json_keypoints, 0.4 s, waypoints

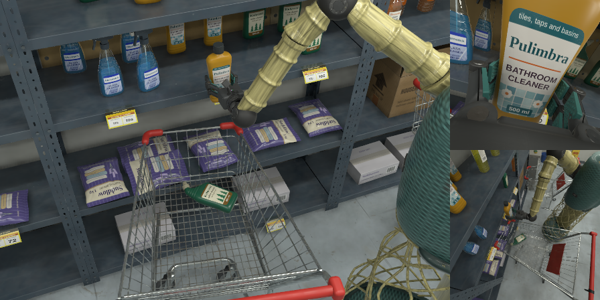R 898 -189 592, 72 -69 -3, -69 -72 3, 77. Camera 270 1186 1677, 29 -66 -69, -91 -41 1
{"arm": {"points": [811.1, -105.5, 595.9, 931.2, -153.6, 590.9, 863.9, -223.6, 593.5]}}

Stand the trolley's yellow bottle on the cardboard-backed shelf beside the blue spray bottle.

{"arm": {"points": [868.9, -168.6, 601.1, 984.3, -223.0, 602.4, 922.3, -284.5, 602.3]}}
